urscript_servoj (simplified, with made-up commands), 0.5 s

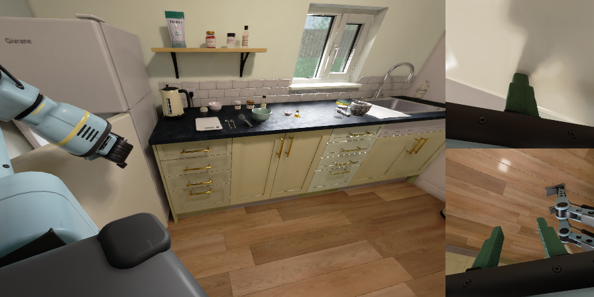R joints 110 99 -73 131 102 -93 -53, 315 -426 446, 0 11 -99, -100 7 1, 50. L joints 27 127 -52 116 37 -84 146, 219 783 502, -20 96 -17, -98 -21 1, 0. Torso joints 403. Base. Head 41 32. Camera 183 58 799, 64 56 -53, 66 -75 0
right: servoj([1.9124, 1.7307, -1.2784, 2.2811, 1.7883, -1.6225, -0.9301])
right: rq_move(140)
left: servoj([0.4634, 2.2135, -0.9051, 2.0234, 0.6472, -1.4719, 2.5462])
left: rq_move(255)
set_torso([0.403])
set_base([0.000, 0.000, 0.0000])
set_head([0.7201, 0.5604])

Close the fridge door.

right: servoj([1.9109, 1.7301, -1.2800, 2.2829, 1.7862, -1.6213, -0.9282])
left: servoj([0.5208, 2.2078, -1.1680, 1.7964, 0.4541, -1.1218, 2.5917])
set_torso([0.404])
set_head([0.7213, 0.5601])
